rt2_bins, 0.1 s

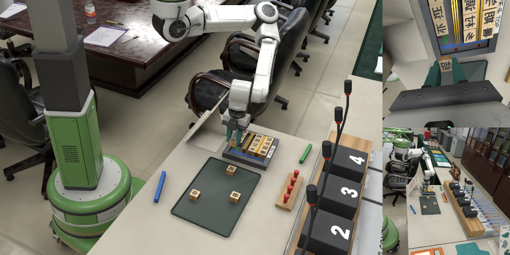R 584 -131 91, -1 0 -100, 91 -41 -1, 29. Base. Camera 429 -1313 1042, -1 80 -61, 100 3 3

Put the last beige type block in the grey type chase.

0 131 134 123 128 128 129 203 128 128 128
